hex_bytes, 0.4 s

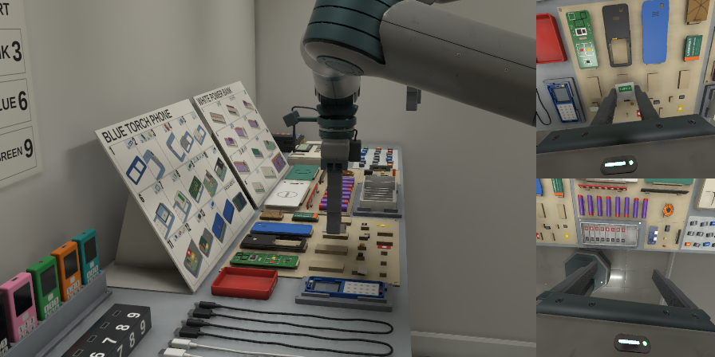R 355 179 1391, 0 100 0, 31 0 95, 128. L 120 356 1011, -1 100 1, 16 0 99, 42. Base. Camera 412, 0 26 97, 100 1 0

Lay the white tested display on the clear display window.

80080080080080080000081734182480D7FC861B09800800800
